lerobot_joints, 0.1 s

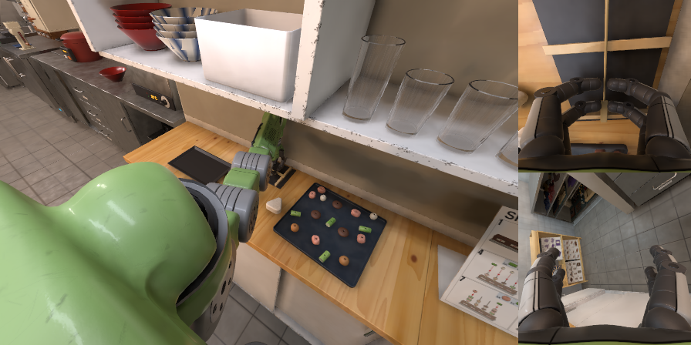R joints 47 -24 66 75 88 125 -8, 215 -614 101, -44 -61 -66, -1 74 -68, 126, tips 18 -74 147, 18 74 147, -18 74 147, -18 -74 147. L joints 34 64 -1 29 144 115 -65, 600 534 14, 0 -5 -100, 99 12 0, 7, tips 18 11 131, 18 -12 130, -18 -12 130, -18 12 130. Torso joints 673. Base. Head 48 44. Camera 89 62 674, 48 53 -69, 74 -67 0
{"right_j1.pos": 47.4, "right_j2.pos": -23.7, "right_j3.pos": 66.5, "right_j4.pos": 75.1, "right_j5.pos": 87.9, "right_j6.pos": 124.6, "right_j7.pos": -8.1, "right_grip.pos": 100, "right_thumb_x.pos": 18.4, "right_thumb_y.pos": -73.9, "right_thumb_z.pos": 146.7, "right_index_x.pos": 18.4, "right_index_y.pos": 73.8, "right_index_z.pos": 146.7, "right_middle_x.pos": -18.4, "right_middle_y.pos": 73.8, "right_middle_z.pos": 146.7, "right_ring_x.pos": -18.4, "right_ring_y.pos": -73.7, "right_ring_z.pos": 146.7, "left_j1.pos": 33.9, "left_j2.pos": 63.7, "left_j3.pos": -0.7, "left_j4.pos": 29.5, "left_j5.pos": 144.4, "left_j6.pos": 114.8, "left_j7.pos": -64.9, "left_grip.pos": 5, "left_thumb_x.pos": 18.4, "left_thumb_y.pos": 10.6, "left_thumb_z.pos": 130.6, "left_index_x.pos": 18.4, "left_index_y.pos": -12.2, "left_index_z.pos": 130.2, "left_middle_x.pos": -18.4, "left_middle_y.pos": -11.6, "left_middle_z.pos": 130.4, "left_ring_x.pos": -18.4, "left_ring_y.pos": 12.0, "left_ring_z.pos": 130.3, "t1.pos": 673.1, "forward.pos": 0.0, "left.pos": 0.0, "turn_left.pos": 0.0, "pan.pos": 47.9, "tilt.pos": 43.9}

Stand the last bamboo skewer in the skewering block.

{"right_j1.pos": 47.4, "right_j2.pos": -23.7, "right_j3.pos": 66.5, "right_j4.pos": 75.1, "right_j5.pos": 87.9, "right_j6.pos": 124.6, "right_j7.pos": -8.1, "right_grip.pos": 100, "right_thumb_x.pos": 18.4, "right_thumb_y.pos": -73.8, "right_thumb_z.pos": 146.7, "right_index_x.pos": 18.4, "right_index_y.pos": 73.6, "right_index_z.pos": 146.7, "right_middle_x.pos": -18.4, "right_middle_y.pos": 73.6, "right_middle_z.pos": 146.7, "right_ring_x.pos": -18.4, "right_ring_y.pos": -73.6, "right_ring_z.pos": 146.7, "left_j1.pos": 34.0, "left_j2.pos": 63.5, "left_j3.pos": -0.6, "left_j4.pos": 29.6, "left_j5.pos": 144.4, "left_j6.pos": 114.9, "left_j7.pos": -65.0, "left_grip.pos": 0, "left_thumb_x.pos": 18.4, "left_thumb_y.pos": 7.6, "left_thumb_z.pos": 130.6, "left_index_x.pos": 18.4, "left_index_y.pos": -7.2, "left_index_z.pos": 130.2, "left_middle_x.pos": -18.4, "left_middle_y.pos": -6.6, "left_middle_z.pos": 130.4, "left_ring_x.pos": -18.4, "left_ring_y.pos": 7.0, "left_ring_z.pos": 130.3, "t1.pos": 673.2, "forward.pos": 0.0, "left.pos": 0.2, "turn_left.pos": 0.0, "pan.pos": 47.9, "tilt.pos": 43.9}
